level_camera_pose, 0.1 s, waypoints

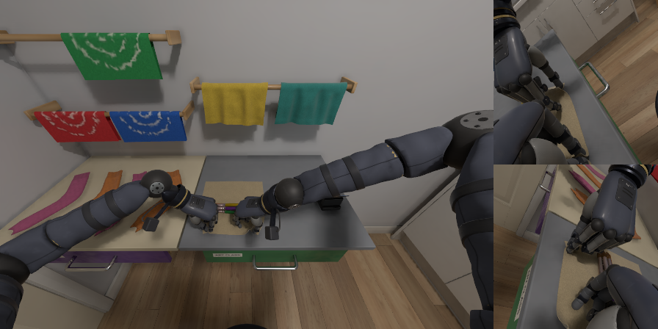R 0 499 288, -1 100 0, -94 -1 34, 21, tips 15 21 124, 15 72 125, 6 43 74, -10 40 66, -22 39 60. L -124 500 285, 2 100 0, -100 2 0, 0, tips 14 -39 125, 16 -52 126, 7 -45 63, -10 -43 56, -22 -41 51. Base. Head 0 39. Camera 1316, 0 63 78, 100 0 0
R500625322499600500406499534021t500500500i500500500m500500500r500500500l500500500 L469625321502600500400502500000t500500500i500500500m500500500r500500500l500500500 B500500500 E500500

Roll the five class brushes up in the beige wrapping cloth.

R500625322499600500406499534016t500505500i500495500 Lt503480492i503519492 B499500500 E496499
